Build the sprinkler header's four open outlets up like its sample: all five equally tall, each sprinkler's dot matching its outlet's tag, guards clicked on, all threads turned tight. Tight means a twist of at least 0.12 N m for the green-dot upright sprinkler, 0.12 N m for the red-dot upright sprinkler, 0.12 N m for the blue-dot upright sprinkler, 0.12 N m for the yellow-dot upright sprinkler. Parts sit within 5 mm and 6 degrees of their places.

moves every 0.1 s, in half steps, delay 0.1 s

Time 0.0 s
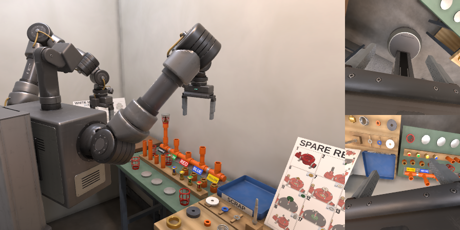C514 R526568494500600500415500552110e519500431 L415588534500600500586500448110e354490535

hold
R500496500 L500496500
R500490500e500490500 L500490500e500490500
R500480500e500478500 L500480500e502478501
R498468499e503468500 L498470499e502468501
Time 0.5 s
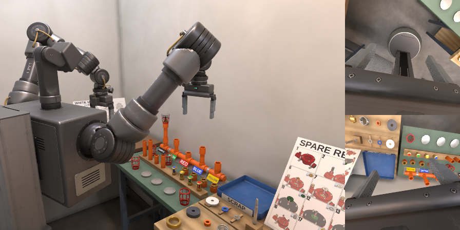C514 R526567494500600500415500552110e519499431 L415586534500600500585500448110e354489535

R498460499e500462500 L498460499e500462500
R500452500e496456502 L500452500e497456498
R500446500e493452502 L500446500e495454496
R500454500e497456500 L500454500e498458499
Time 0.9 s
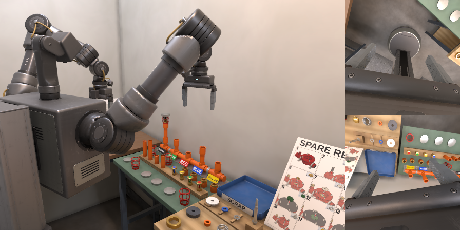C514 R526557494500600500415500552110e518491431 L415577534500600500585500448110e354481535

R500460500e500458500 L500460500e500458500
R500460500e500460500 L500462500e500458500
R500458500e500458500 L500458500e500458500
R500458500e500458500 L500456500e500458500
